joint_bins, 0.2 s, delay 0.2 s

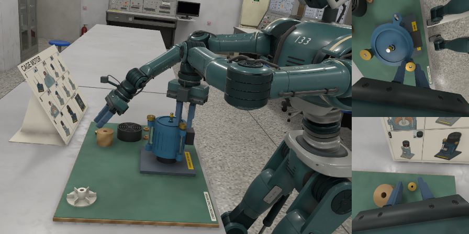R joints 81 31 -110 65 -111 31 37, 680 -204 63, 59 15 -79, 25 -97 1, 40. L joints 85 22 -88 103 -94 91 -37, 412 31 176, 0 0 -100, -88 48 0, 24. Torso joints 428. Base. Camera 571 962 540, -13 -93 -35, -99 10 11

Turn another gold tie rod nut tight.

128 128 128 128 128 128 128 94 129 128 127 128 129 127 44 25 128 128 128 128
